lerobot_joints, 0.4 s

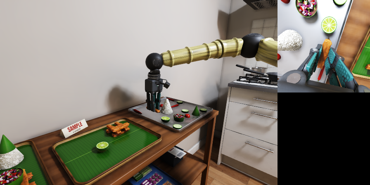R joints 117 48 59 92 -72 -80 -123, 807 -325 915, 0 0 -100, 34 94 0, 21. Torso joints 519. Camera 490 369 1195, 49 -83 -26, -86 -50 0
{"j1.pos": 117.5, "j2.pos": 47.9, "j3.pos": 58.8, "j4.pos": 92.2, "j5.pos": -72.3, "j6.pos": -79.7, "j7.pos": -122.6, "grip.pos": 18, "t1.pos": 518.7}

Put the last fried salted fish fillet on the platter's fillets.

{"j1.pos": 118.8, "j2.pos": 47.0, "j3.pos": 58.3, "j4.pos": 91.6, "j5.pos": -71.0, "j6.pos": -80.2, "j7.pos": -115.7, "grip.pos": 16, "t1.pos": 518.8}
